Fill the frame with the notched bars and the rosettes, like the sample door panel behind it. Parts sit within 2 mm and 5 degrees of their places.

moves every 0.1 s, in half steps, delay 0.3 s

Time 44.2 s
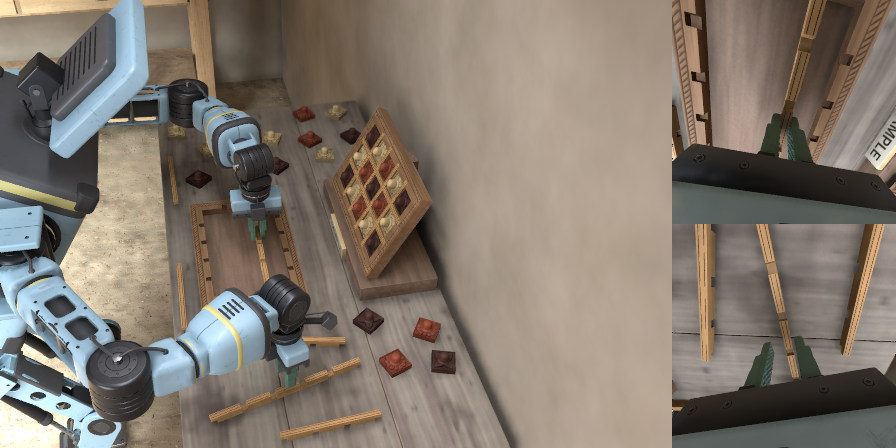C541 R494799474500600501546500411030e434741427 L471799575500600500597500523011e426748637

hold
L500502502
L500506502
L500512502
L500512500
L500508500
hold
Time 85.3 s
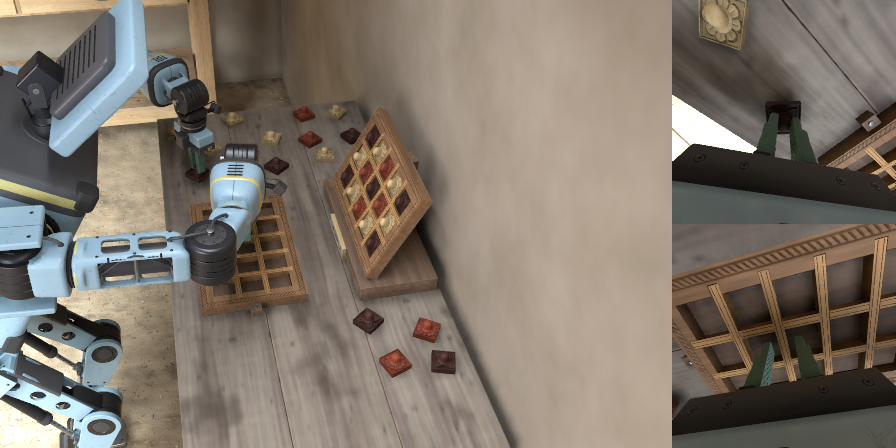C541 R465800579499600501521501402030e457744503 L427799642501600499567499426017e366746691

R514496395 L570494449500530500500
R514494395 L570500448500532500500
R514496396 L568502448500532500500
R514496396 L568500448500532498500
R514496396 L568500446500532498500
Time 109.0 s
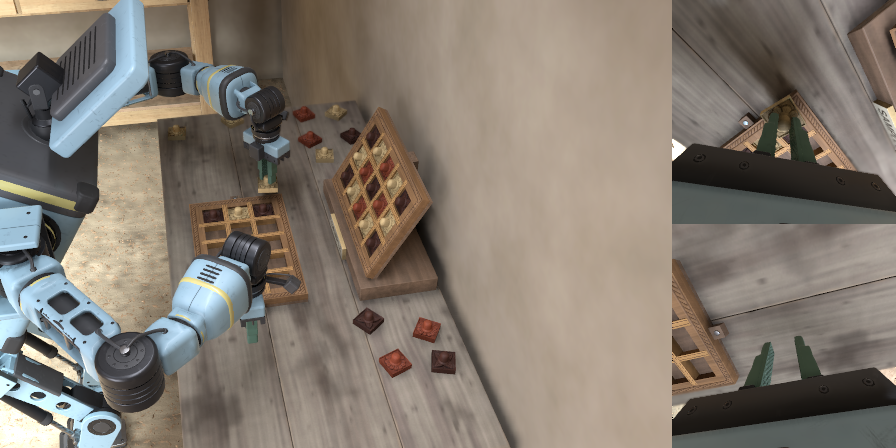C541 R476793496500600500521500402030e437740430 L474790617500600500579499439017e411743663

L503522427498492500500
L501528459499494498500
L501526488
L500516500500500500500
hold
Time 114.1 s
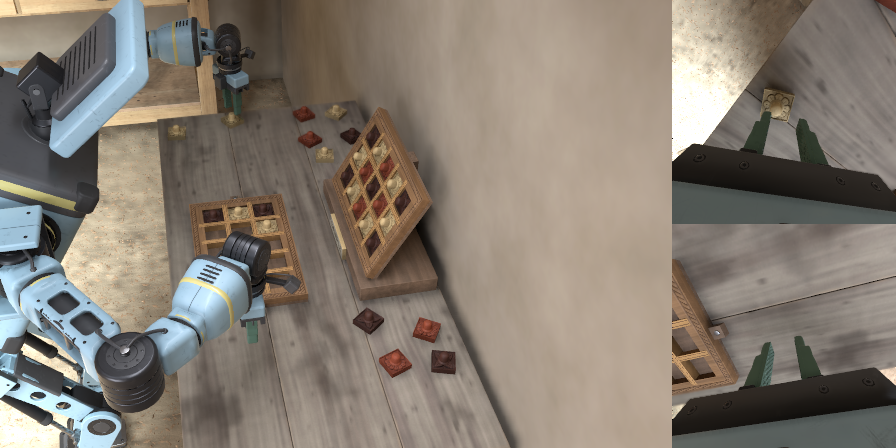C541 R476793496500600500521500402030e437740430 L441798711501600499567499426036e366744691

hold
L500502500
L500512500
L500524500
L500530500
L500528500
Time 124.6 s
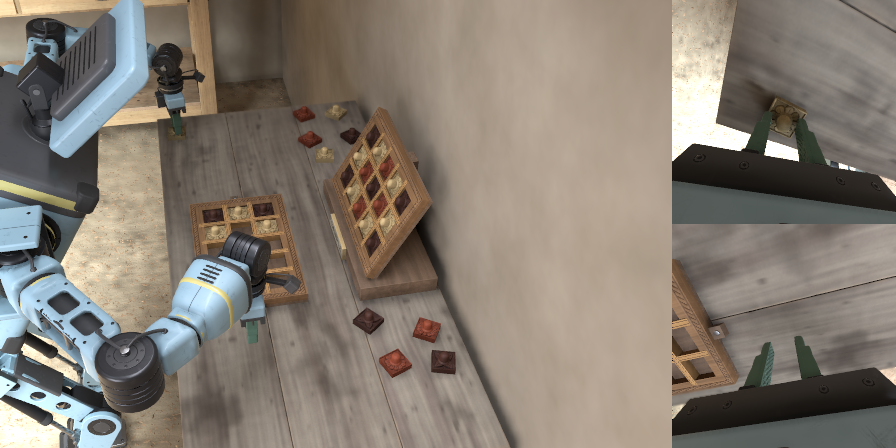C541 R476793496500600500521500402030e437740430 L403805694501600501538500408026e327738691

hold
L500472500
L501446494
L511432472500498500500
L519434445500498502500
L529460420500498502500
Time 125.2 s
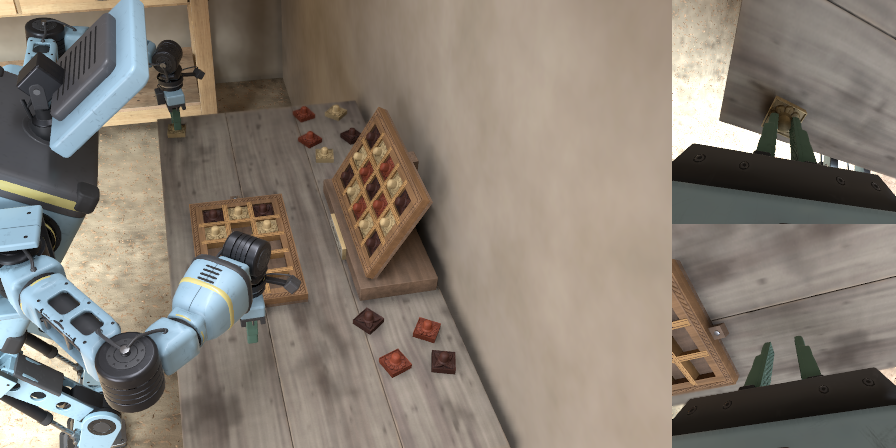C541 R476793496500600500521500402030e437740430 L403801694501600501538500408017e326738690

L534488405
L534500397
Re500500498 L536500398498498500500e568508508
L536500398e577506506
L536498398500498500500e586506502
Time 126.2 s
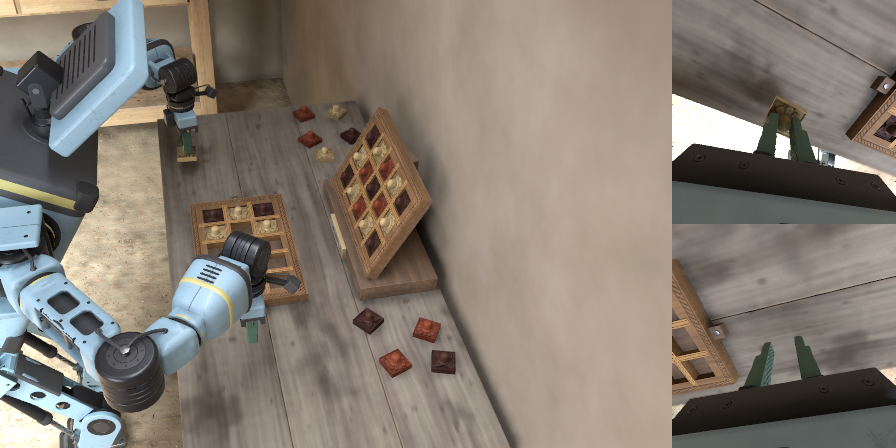C541 R476793496500600500521500402030e437740430 L420790646501600501541500409017e356741693

L536500400e605500455
L536500400498498500500e601502446
L536500398e597502438
L536500398498498500500
L536500400
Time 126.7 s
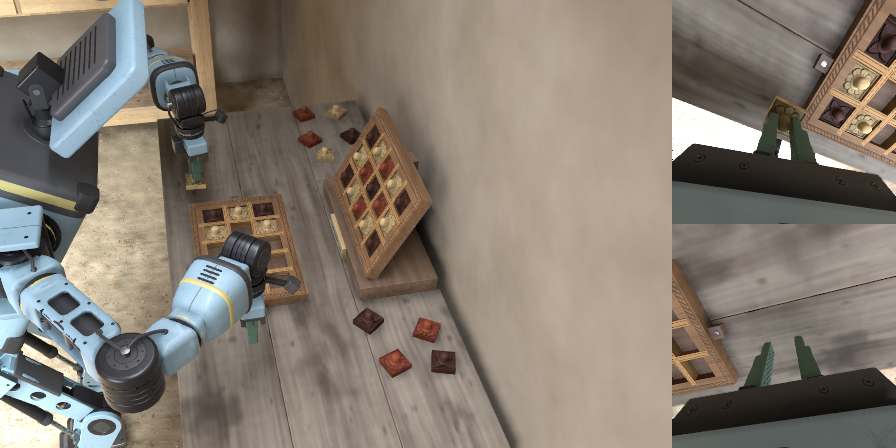C541 R476793496500600500521500402030e437740430 L430790618500600500543500410017e386743683

L534500399500498498500
L534500399
L536500398498498500500
L536500398498498500500
L536500400e546492408
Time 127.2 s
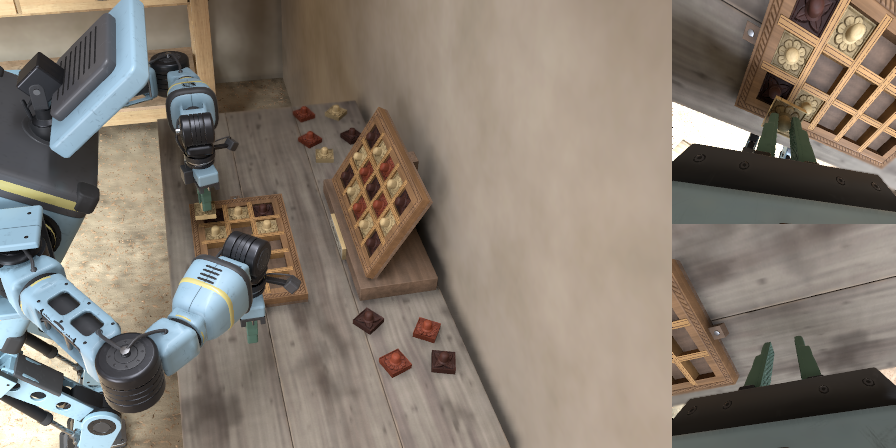C541 R476793496500600500521500402030e437740430 L440790590500600500545500411017e411744663

L535502401500498498500e541490405
L533512413
L525522430498498500500
L515526460
L505526489
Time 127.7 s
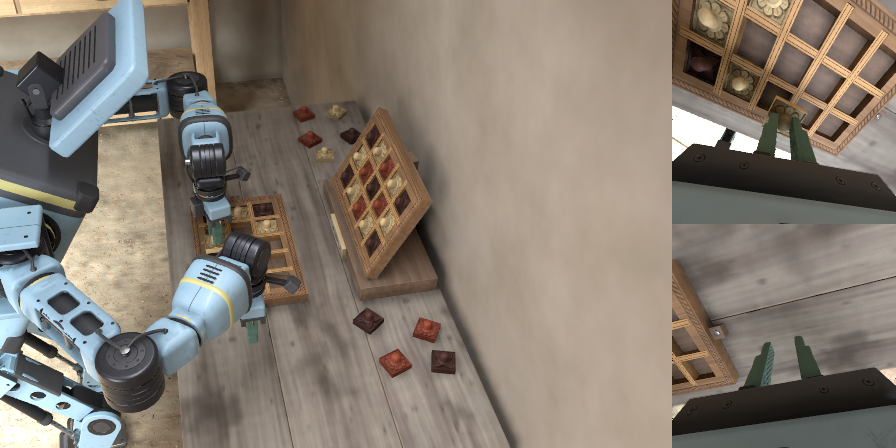C541 R476793496500600500521500402030e437740430 L450791562500600500547500412017e426743637

L500516500
L500506502
hold
hold
L500506502
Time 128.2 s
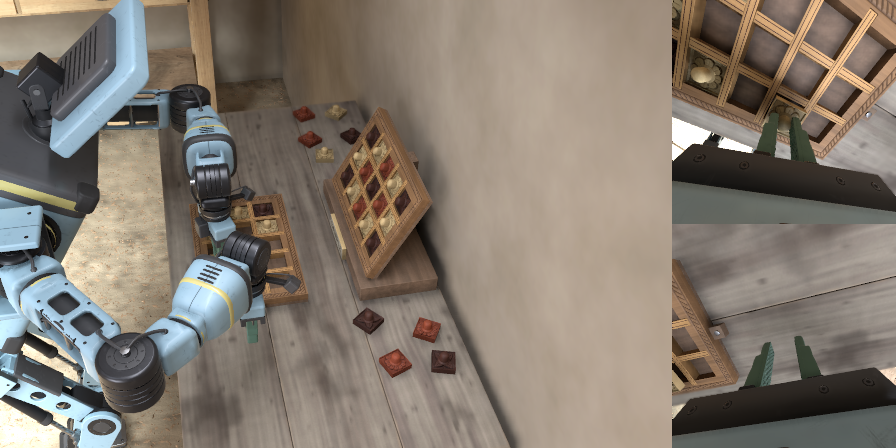C541 R476793496500600500521500402030e437740430 L453796554500600499548499412017e428746627

L501510502
L502512500
L500512500
L498516500
L500518500
L500520500
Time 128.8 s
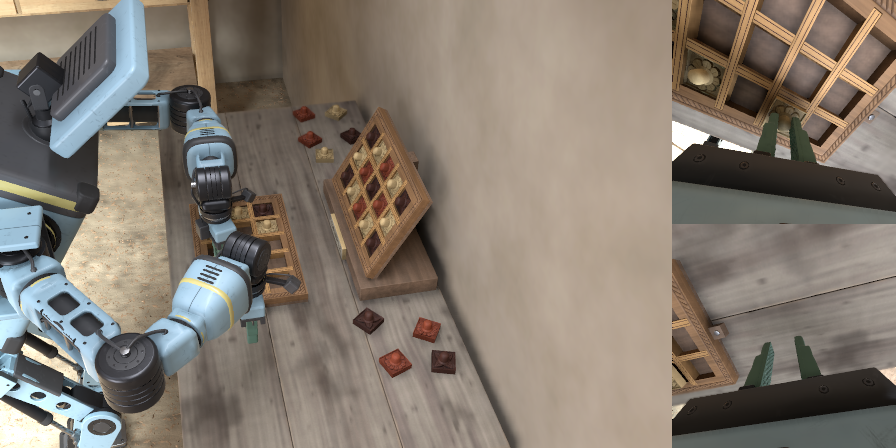C541 R476793496500600500521500402030e437740430 L453798555500600499548499412017e428747628

L500518500
L500510500
hold
L500502500
hold
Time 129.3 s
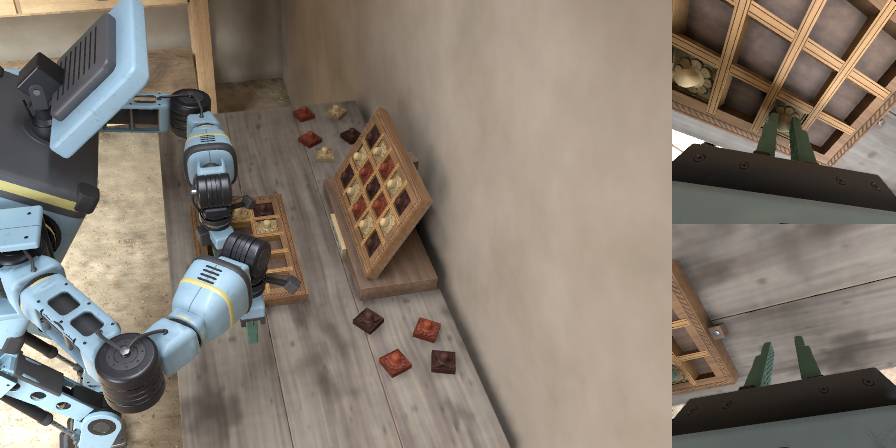C541 R476793496500600500521500402030e437740430 L453803555500600499548499412017e428750628

L500502500500500500511
hold
hold
hold
L500498500
L500484500
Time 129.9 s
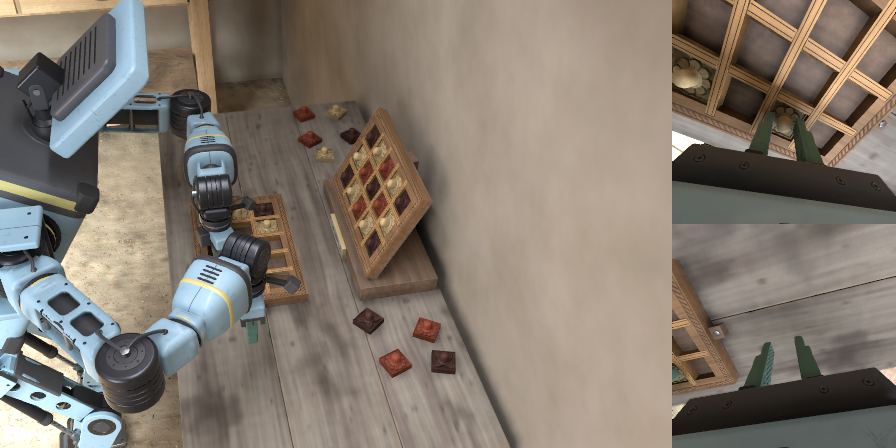C541 R476793496500600500521500402030e437740430 L453803555500600499548499412028e428750628

L500468500
L500462500
L500464500
L500470500
L500478500
L500488500
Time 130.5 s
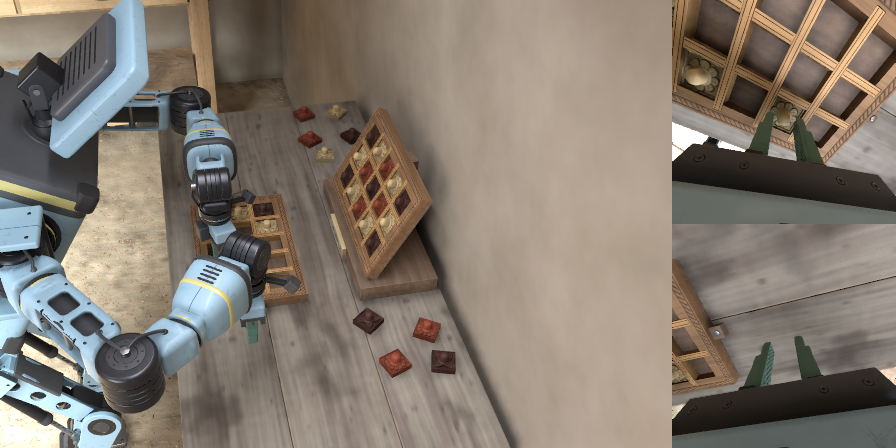C541 R476793496500600500521500402030e437740430 L453798555500600499548499412028e428747628

hold
hold
hold
B504501500
B515505500
B530511500
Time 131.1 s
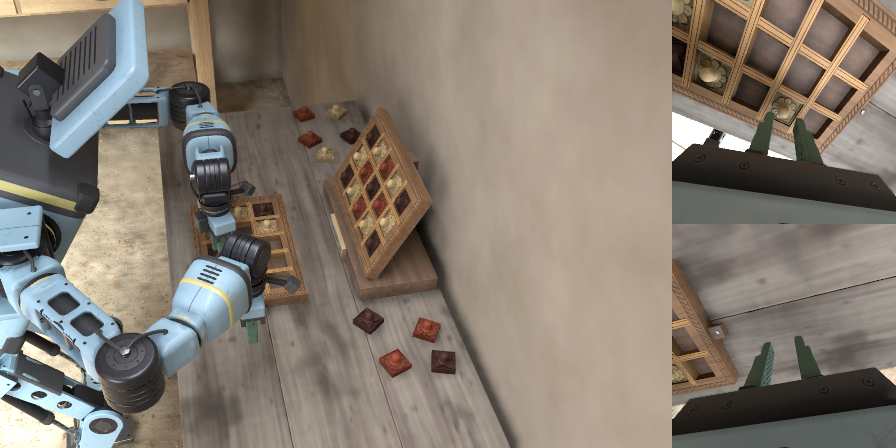C541 R476793496500600500521500402030e437740430 L453793555500600499547499412028e429744628

B542515500
B549517501
B549517501
B542514500
B530510500
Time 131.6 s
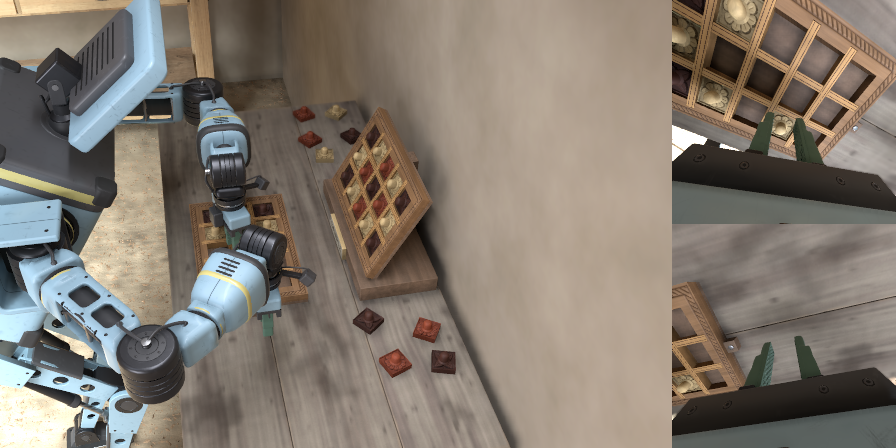C541 R486793502500600500521500402030e447740436 L463793561501600499547499412028e439744634

B515505500
hold
hold
hold
hold
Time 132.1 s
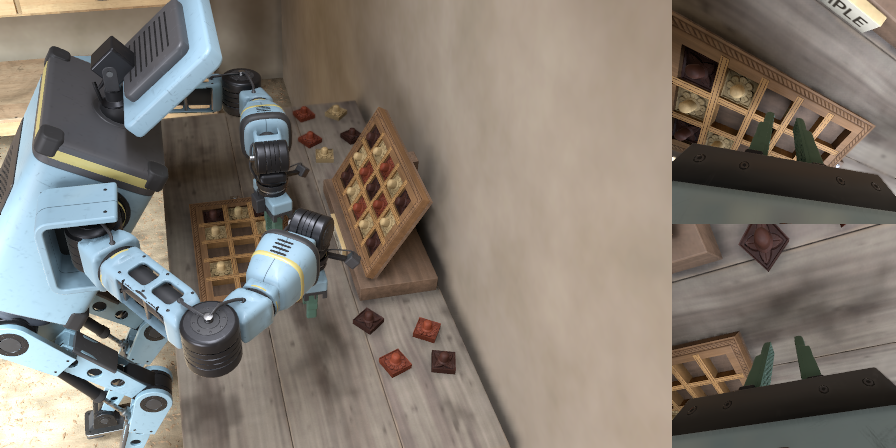C541 R505793514500600500521500402030e465740448 L482793573500600499548499412028e456744646

hold
hold
hold
R521502505500508500506 L504500526500498500508
R549506511500516500500 L509502556500496500500
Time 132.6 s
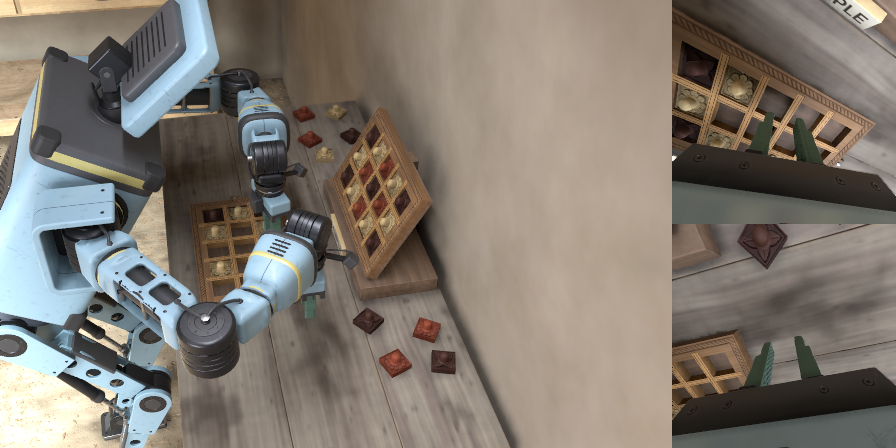C541 R503793513500600500521500402030e464740447 L480793572500600499548499412028e456744645

R572510517500524500500 L513504583500496500500
R588510521500532500500 L514504598500494500500
R596512521500534498500 L514504604500492500500
R594514520500534498500 L516504607500494502500
R576516516500528498500 L516504607500494502500
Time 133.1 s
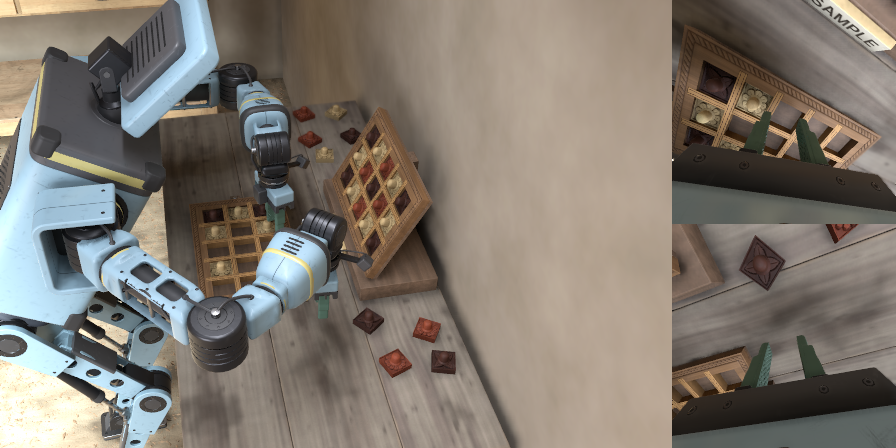C541 R513794515500600500510500400036e469741453 L482793583501600499549499413036e453745654

R553516510500520498500e520500538 L516504607502494500500
R527510506500510498500 L516502605502492500500
R510502502 L516502605500492500500
L516504605500494500500
L516504605500494500500
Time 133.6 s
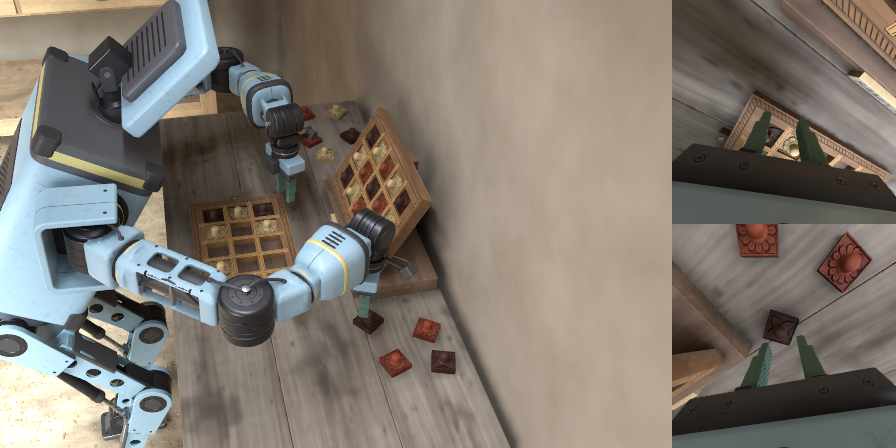C541 R534798519500600501482501402036e478743467 L486794613500600499555499416036e442746676

L516504607500492500500
L516504607502492500500
L516504607502494500500
L516502605500494498500e469490526
L516502605500494498500
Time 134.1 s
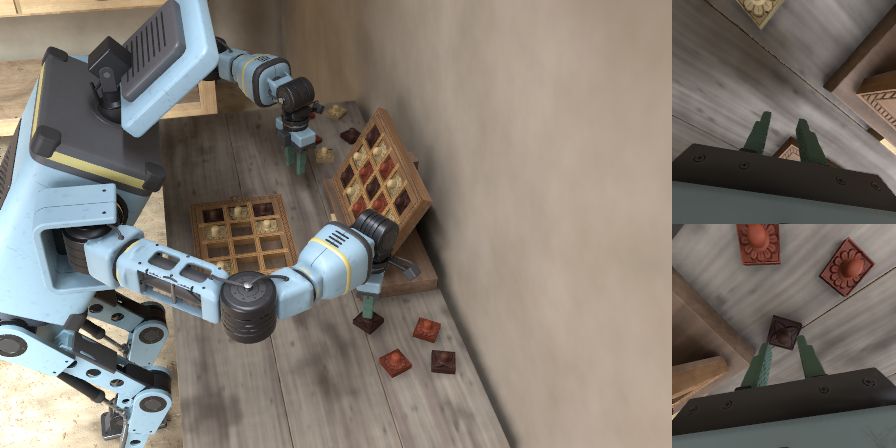C541 R536799520501600501481501402036e479743468 L491795642500600499561499421036e430746689

L516504605502494500500
L518504607502492500500
L517506603500492500500
L513510585500494500500
L508514562
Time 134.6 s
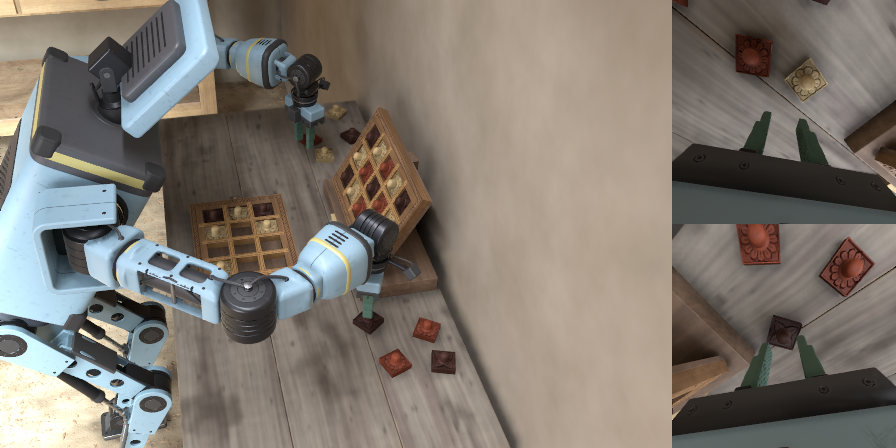C541 R536798520501600501481501402036e479743468 L495796671500600499565499424036e422745696

L505508530502498499500
L502502509
hold
hold
L500514500
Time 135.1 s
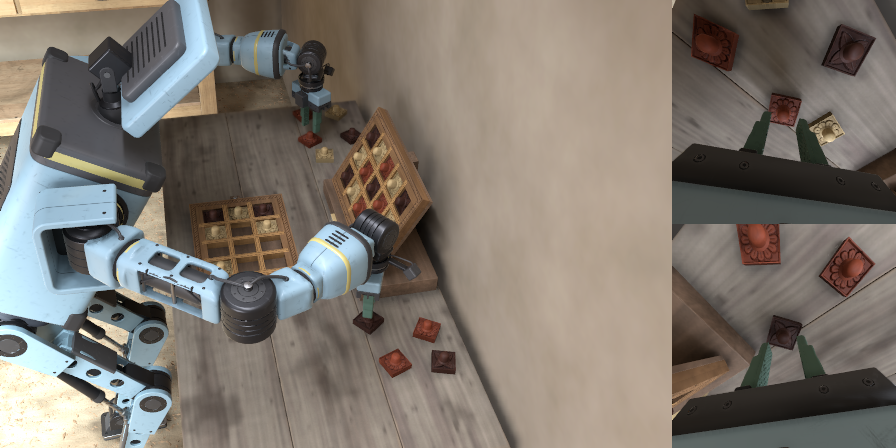C541 R536798520501600501481501402036e479743468 L498798691500600499569499428036e421745696

L498526500
L498532500
L500528500
L500518500
hold
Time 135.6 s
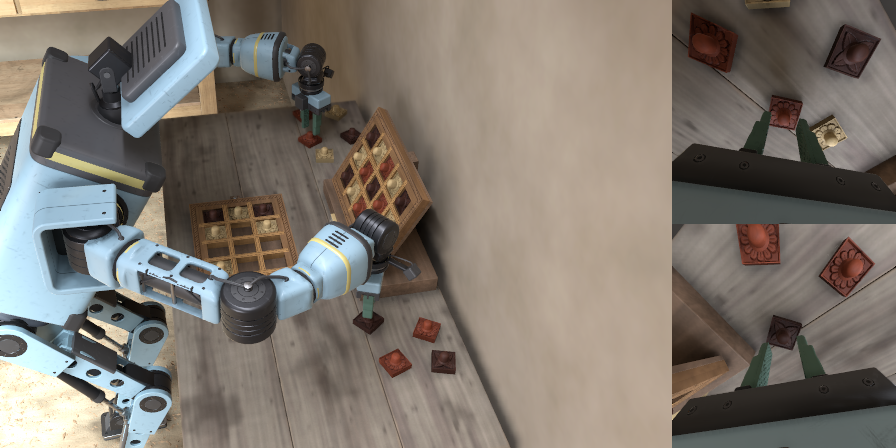C541 R536799520501600501481501402036e479743468 L498801691501600500569499428036e421747696

hold
L500498500500498500464
hold
hold
hold
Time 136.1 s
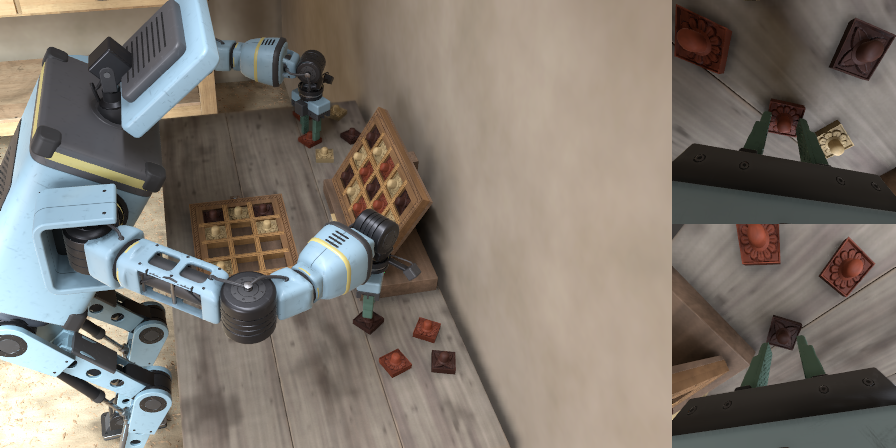C541 R536798520501600501481501402036e479743468 L498805691501600500569499428036e421748696

hold
hold
L500474498
L499448494500502500500
L490432473500506500500
L479434448500508500500
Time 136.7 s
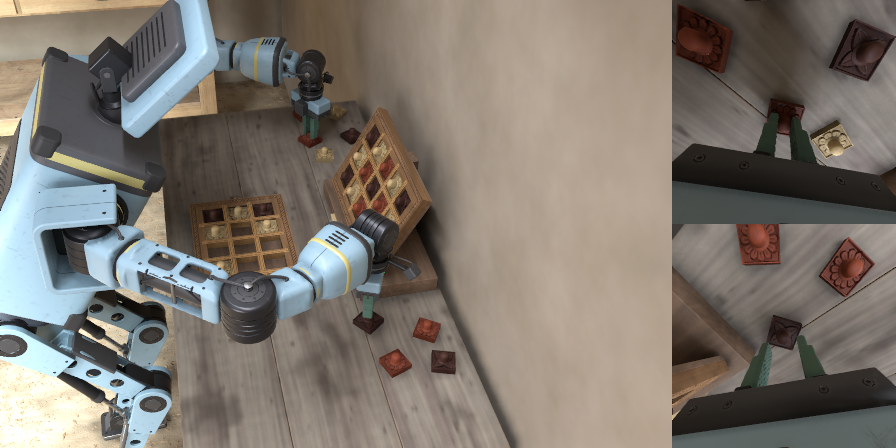C541 R536799520501600501481501402036e479743468 L498805691501600500570500428018e421748696

L473458424500512500500
L466486408500514502500e493490504
R500500500 L462500401498514501500
L462500401498514501500
L464502399498514501500
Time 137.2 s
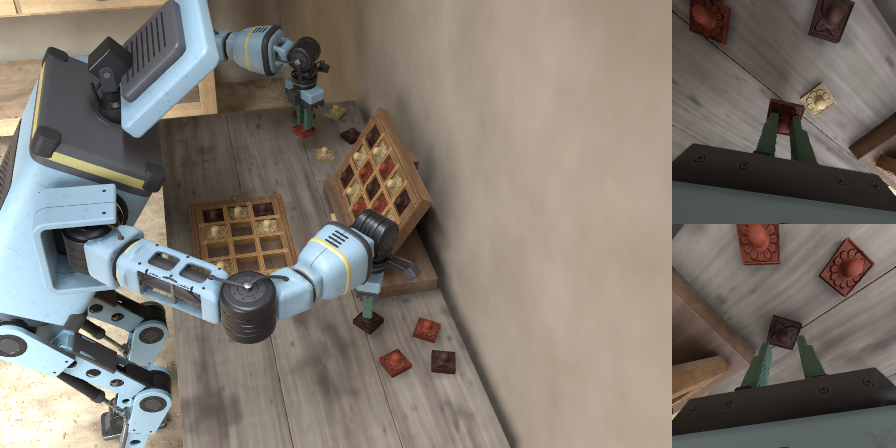C541 R536798520501600501481501402036e479743468 L493790678501600500564499423018e419743698

L464502399500516500500
L464500399500516500500
L462500399500514502500
L462500401498514501500
L464500401498514500500e538496470
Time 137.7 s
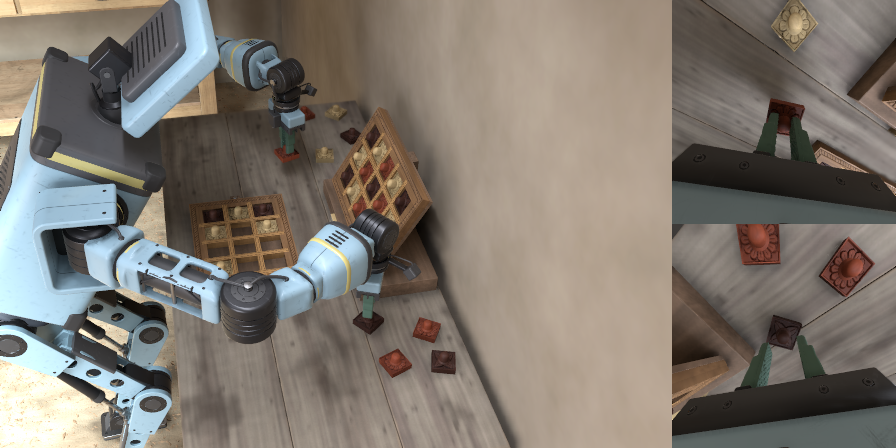C541 R536798520501600501481501402036e479743468 L483790650501600500552499415018e421743697

L464500401500514500500
L464498401500516500500
L464498401500516502500
L464500401500514502500
L464502401498514500500
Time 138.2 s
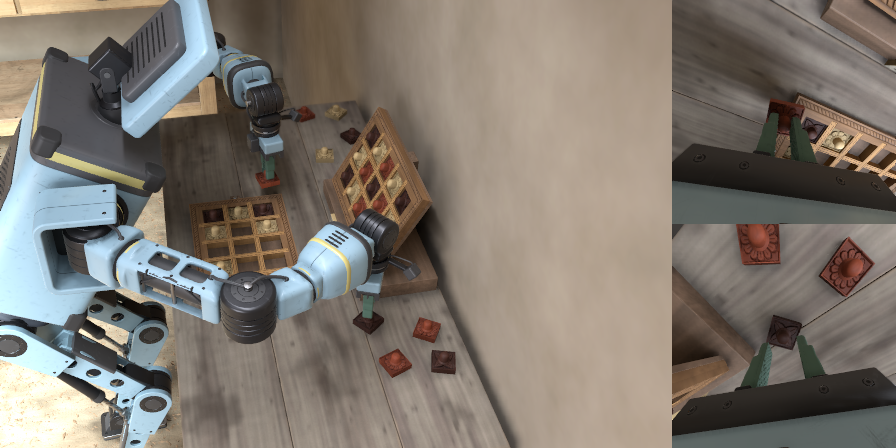C541 R536798520501600501481501402036e479743468 L473790622501600500540500408018e431743689

L465502403498514500500
L469512415500514500500
L475522430500512500500e532506444
L487526460
L496526489
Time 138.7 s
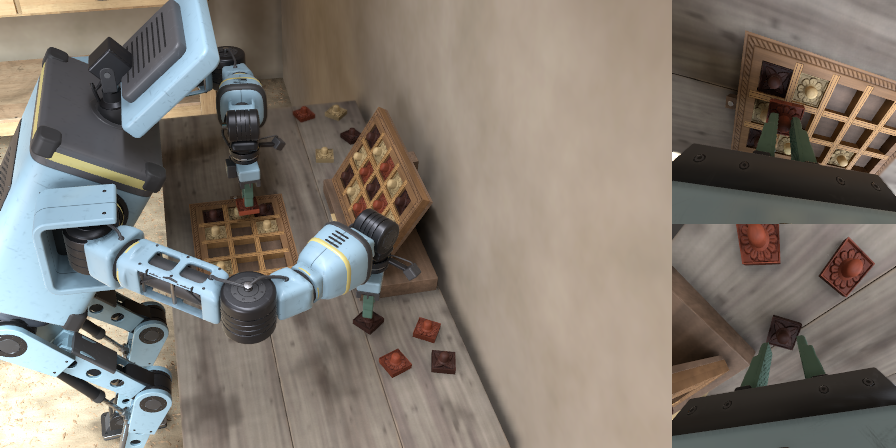C541 R536798520501600501481501402036e479743468 L463791595500600500527500404018e445744672

L498518500
hold
hold
hold
R500512502 L502504500
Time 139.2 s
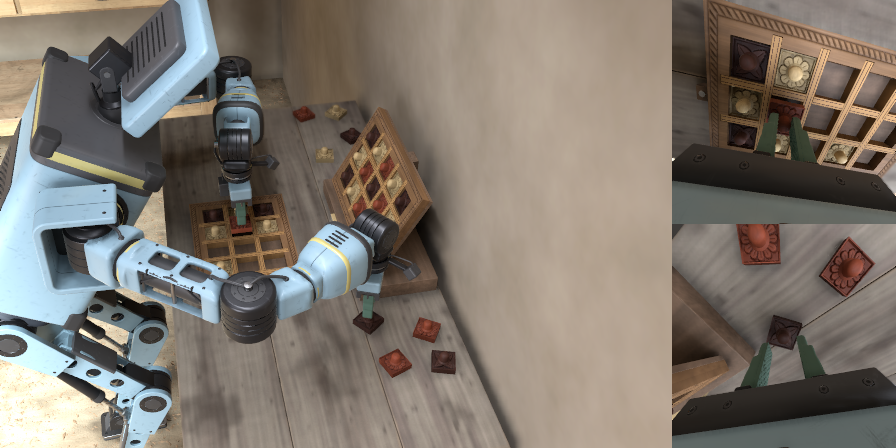C541 R536798520501600501481501402036e479743468 L461797588500600499523499403018e449747664

R500526502 L504510501
R500532502 L502514500
R500528502 L502514500
R498518500 L500516500
L500518500
L500518500
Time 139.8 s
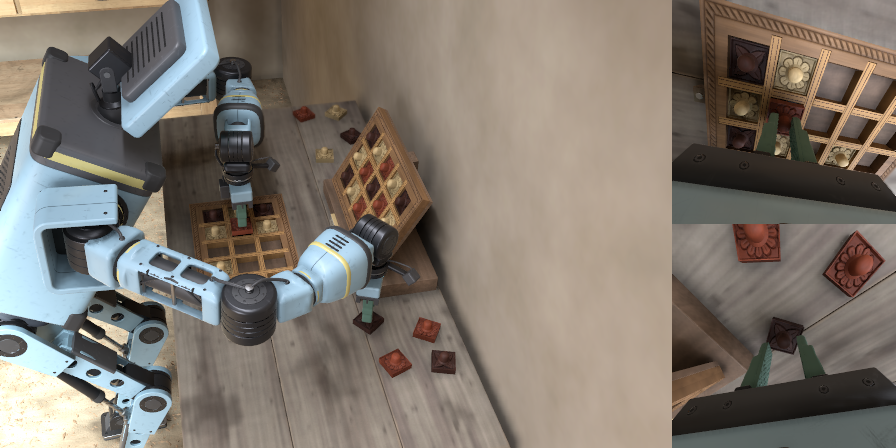C541 R536803520501600501481501402036e479745468 L461798588500600500523499403018e449748664

L500516500
L500510500
L500504500
hold
hold
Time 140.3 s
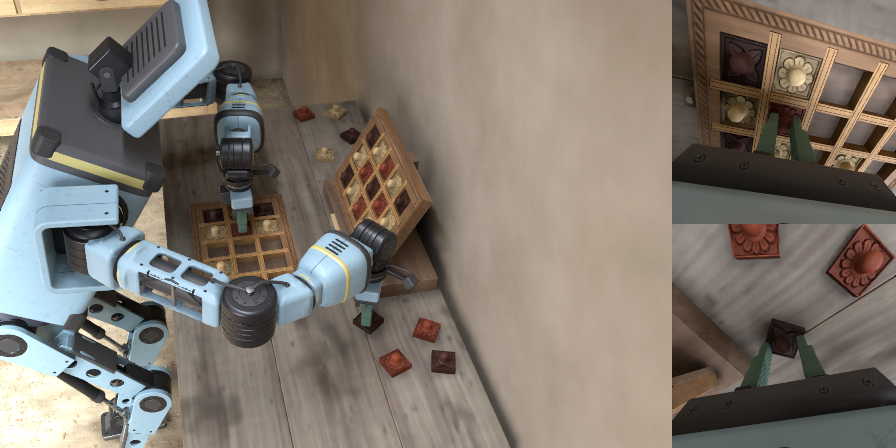C541 R535805520501600501481501402036e479746468 L461803588500600500523499403018e449750664

R500500500500500500464 L500502500500502500511
hold
hold
hold
hold
hold
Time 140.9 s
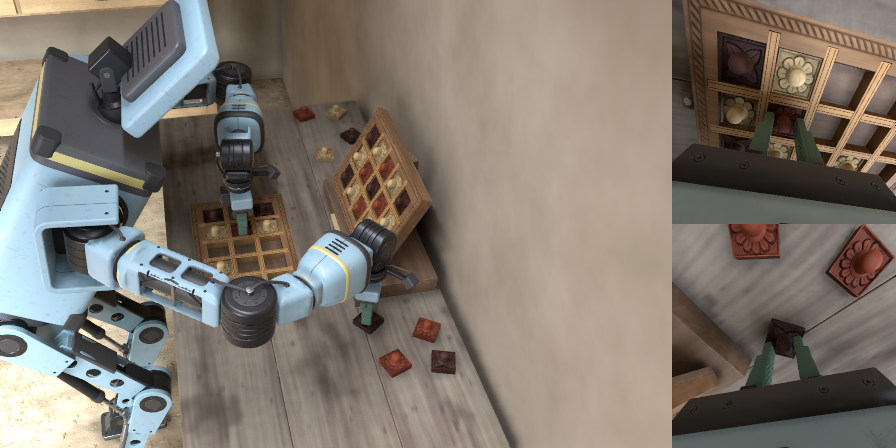C541 R535805520501600501481501402021e479746468 L461804588500600500523500403029e449751664

R502492500 L500490500
R502480500 L500474500
R498460501500502500500 L508468516500498500507
R491442504500504500500 L525472543
R476442513500510502500 L539482569500498500500
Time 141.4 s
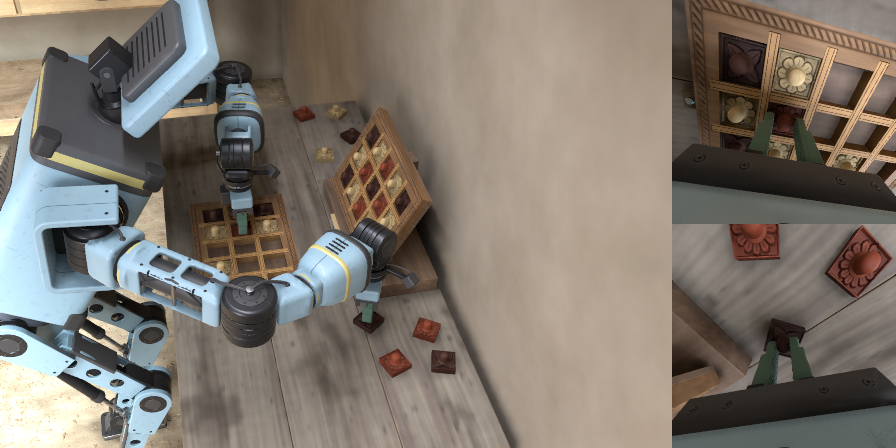C541 R536804520501600501481501402018e479746468 L461802588500600500522499403029e449750664

R456456522500518502500 L548492583500498500500
R442474527500522500500 L553500590500498500500
R437488532500524500500 L552500592500498500500
R433498533500524502500e496494493 L552500592500496500500
R433502533500524502500e499494498 L553500590
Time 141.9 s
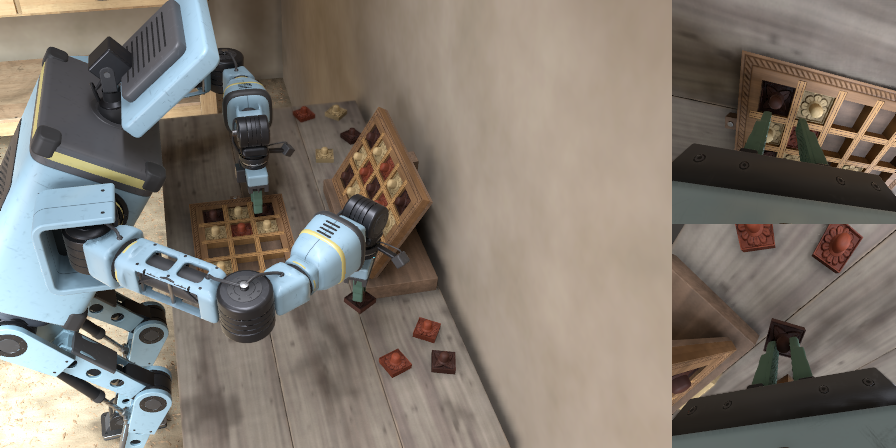C541 R528791524501600501471501404018e478741466 L470797604500600499524499403036e443747674

R433500533500524500500 L553502590500498500500
R433500533502524500500 L553502590500498500500
R434498534502524500500 L553500590502496499500
R433500533500526502500 L552500592
R432502535500526502500 L552500592500498500500
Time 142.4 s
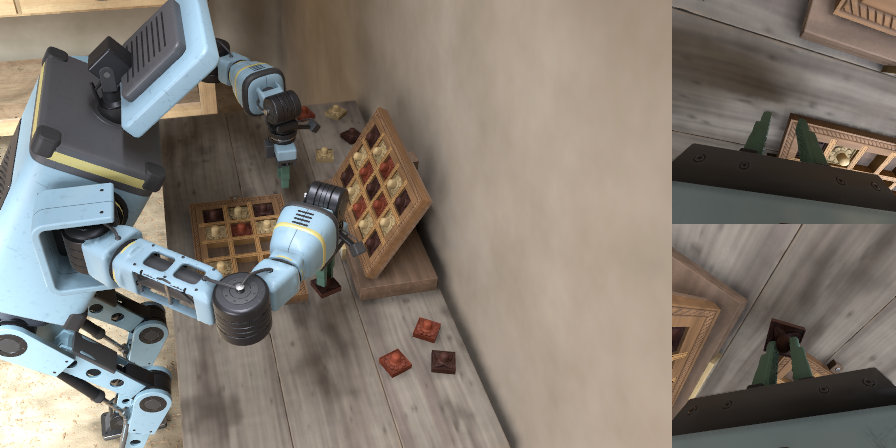C541 R510790533501600501450501413018e477739464 L485797630500600499526499404036e433746686

R434504536500524500500 L553500590500498500500
R441508531500522500500 L553502590
R451516523501520502500e507500514 L555502591502498499500
R468524515501514502500 L549504581500496498500e515490489
R488526505 L537508562
